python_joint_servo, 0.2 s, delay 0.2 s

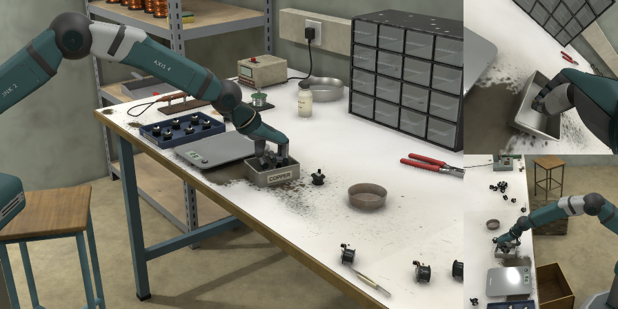R joints 65 48 76 20 0, 374 -629 18, -1 2 -100, 43 -90 -2, 0, tips 15 38 124, 16 56 125, 6 44 71. Torso joints 477. Camera -961 -830 656, 89 20 -40, 20 -98 -5
arm.servo_j([1.129, 0.846, 1.324, 0.344, 0.001])
arm.gripper.move(0.000)
arm.move_thumb(0.015, 0.038, 0.124)
arm.move_index(0.016, 0.056, 0.125)
arm.move_middle(0.006, 0.044, 0.071)
torso.move(0.477)

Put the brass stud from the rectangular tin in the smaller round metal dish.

arm.servo_j([1.129, 0.794, 1.308, 0.411, 0.000])
arm.move_thumb(0.015, 0.040, 0.124)
arm.move_index(0.017, 0.055, 0.125)
arm.move_middle(0.006, 0.044, 0.070)
